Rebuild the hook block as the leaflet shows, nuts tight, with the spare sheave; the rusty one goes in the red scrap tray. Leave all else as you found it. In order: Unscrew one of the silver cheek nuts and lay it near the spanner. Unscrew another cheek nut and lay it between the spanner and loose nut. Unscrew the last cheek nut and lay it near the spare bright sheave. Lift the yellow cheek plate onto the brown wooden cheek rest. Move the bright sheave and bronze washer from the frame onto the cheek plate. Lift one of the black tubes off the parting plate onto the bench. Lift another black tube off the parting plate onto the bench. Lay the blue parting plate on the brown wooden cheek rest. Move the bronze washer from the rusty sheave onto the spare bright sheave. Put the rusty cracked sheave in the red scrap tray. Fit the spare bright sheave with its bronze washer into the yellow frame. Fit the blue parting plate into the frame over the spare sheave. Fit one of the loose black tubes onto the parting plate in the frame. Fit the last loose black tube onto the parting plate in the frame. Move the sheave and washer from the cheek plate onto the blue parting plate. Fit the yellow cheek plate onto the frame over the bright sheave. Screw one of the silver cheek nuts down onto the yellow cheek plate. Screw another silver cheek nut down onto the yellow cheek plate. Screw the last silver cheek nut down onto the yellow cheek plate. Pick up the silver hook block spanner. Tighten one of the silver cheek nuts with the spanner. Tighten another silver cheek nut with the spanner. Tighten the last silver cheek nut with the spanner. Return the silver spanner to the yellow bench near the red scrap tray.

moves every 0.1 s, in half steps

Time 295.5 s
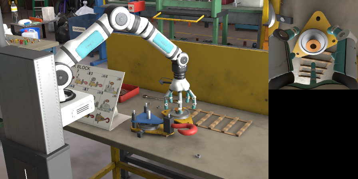C521 R550692686500600500597500523128t500428647i568478647m542558647r458558647l431478647e477569648

R498544499500500500500
R498534499
R498526499
R498512499
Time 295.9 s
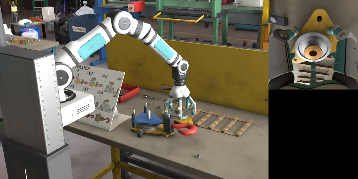C521 R550700687500600500597500523128t500428647i568478647m542558647r458558647l431478647e479573649

hold
R498498499
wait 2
Rt500504500i497501500m498497500r502498500l503501500
Rt500508500i494502500m496494500r504495500l506502500
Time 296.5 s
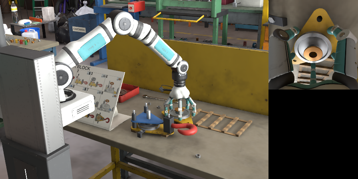C521 R550701687500600500597500523127t500429647i568478647m542558647r458558647l432478647e479574649

Rt500511500i491503500m494492500r506492500l509503500
Rt500509500i489503500m493491500r506491500l511504500
Rt500506500i489504500m493491500r507490500l511504500
Rt500504500i495502500m497496500r503496500l505502500
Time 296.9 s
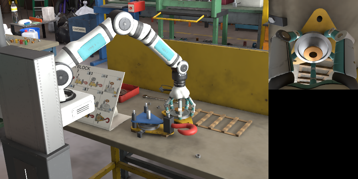C521 R550701687500600500597500523104t500439647i557481647m535548647r465549647l443482647e479574649

Rt500491500i501500500m500499500r503496500l501500500
Rt500499500i492502499m495493499r505493499l508502499
Rt500512499i477508496m486480496r514481496l523507496
Rt500526496i463512490m477469490r522470490l536512490
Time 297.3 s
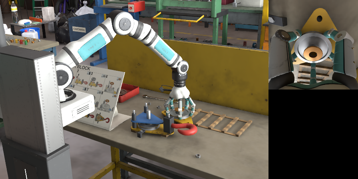C521 R550701687500600500597500523099t500439647i555482646m533545646r467545646l445482646e480574650

Rt500525496i461513489m477469489r523469489l538513489
Rr522470489
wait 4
R498490499
hold
hold
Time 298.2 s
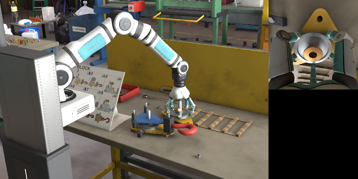C521 R550701687500600500597500524096t500441646i554483646m532544646r468544646l447482646e479574649

R498490499
hold
hold
R498478499
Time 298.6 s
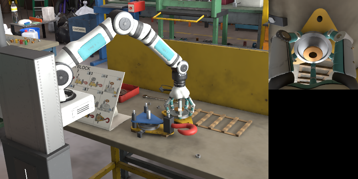C521 R550701686500600500597500523096t500441646i554483646m532544646r468544646l447482646e479574649

R497456498
R485424491500496500500
R467404478500492500500
R442402461500486500500
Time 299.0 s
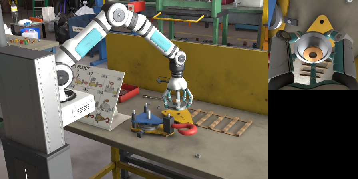C521 R545685683500600500596500528096t500441646i554483646m532544646r468544646l447482646e474564646

R422412447500480500500
R407426437499476502500
R398442432499472502500
R397462431499472502500
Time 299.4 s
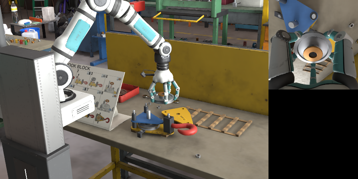C521 R525672670501600500589499545096t500441646i554483646m532544646r468544646l447482646e457546636

R398478432499474502500
R416500442499478502500
R440520457499484502500i462511489r522471489l536513489
R466528475499490502500
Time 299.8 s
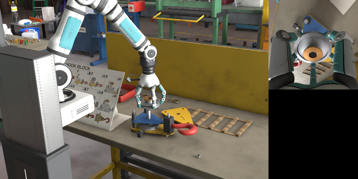C521 R509675659500600500582500557096t500441646i554482646m532544646r468544646l447482646e445538629

R487524490
R497512498
hold
hold
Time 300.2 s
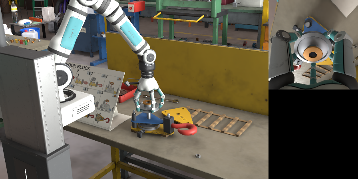C521 R508678659500600500581500558096t500441646i554482646m532544646r468544646l447482646e447539630

hold
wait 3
R498494499
R499498497
hold
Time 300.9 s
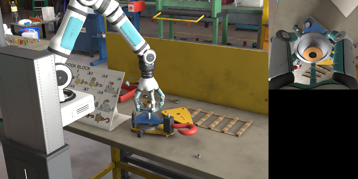C521 R508678659500600500581500558096t500441646i554482646m532544646r468544646l447482646e447539630

hold
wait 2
R500496500
R500500500
R501502498
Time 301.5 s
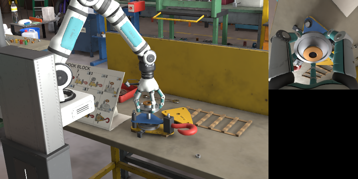C521 R509679659500600500581500558096t500441646i554482646m532544646r468544646l447482646e448539631

R501502498
R498502499
R498502499
R498502499
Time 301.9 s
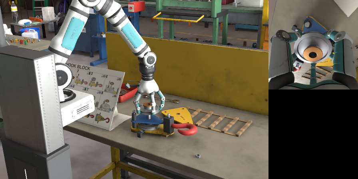C521 R509681659500600500581500558096t500441646i554482646m532544646r468544646l447482646e449540631

R499500497
R498498499
hold
hold
hold
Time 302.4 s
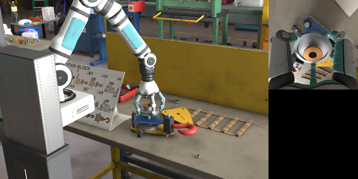C521 R509682659500600500581500558096t500441646i554482646m532544646r468544646l447482646e450541632

R498506499
R498520499
R498528499
R498526499
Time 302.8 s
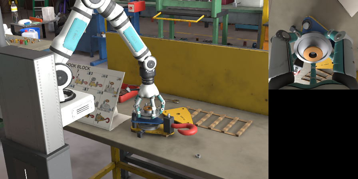C521 R509687659500600500581500558096t500441646i554482646m532544646r468544646l447482646e453543633

R498520499
R498514499
hold
hold
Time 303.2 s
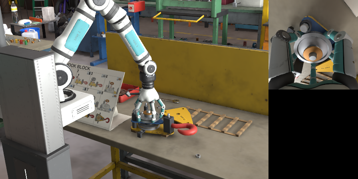C521 R509691659500600500581500558096t500441646i554482646m532544646r468544646l447482646e456545634

hold
R498498499t500518498i471508494m483477494r517478494l528510494
Rt500506500i490503499m494492499r506492499l510504499
Rt500499500i500500501m500500501r500500501l500500501
Rm500501500r500501500
Ri501500500l500500499
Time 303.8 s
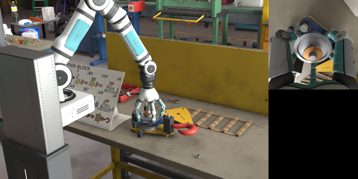C521 R509691659500600500581500558101t500438647i556482647m534546646r466546646l444481646e456545634

Rt500499500m500500499r500500499l500500499
Rt500498500i502499500m501501500r499501500l499500500
Rt500494500i507498500m505506500r495506500l493498500
Rt500491500i511496500m508511500r492511500l489497500
Rt500494500i511497500m506509500r494509500l491497500
Rt500498500i504499500m503505500r497505500l496499500
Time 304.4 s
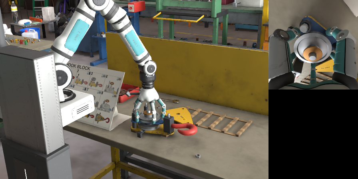C521 R509691659500600500581500558121t500430647i565479647m540555646r460555647l435479646e456545634

Rt500501500m500501500r500501500
hold
Rt500501500
Ri499500500
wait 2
R501478498t500496500i503499500m502503500r498503500l497499500
R501458498t500493500i506498500m504505500r496505500l493498500
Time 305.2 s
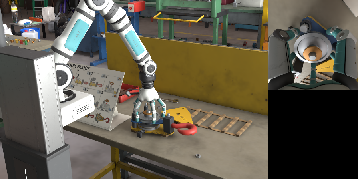C521 R509690659500600500581500558123t500431647i566478647m541556646r459556647l434479646e455544634

R498444499t500490500i509497500m506508500r494508500l490497500
R497440498t500489500i511497500m507509500r493509500l489497500
R498438499t500491500i511497500m507509500r493509500l489497500
R502442501t500489500i511496500m507509500r493509500l490496500
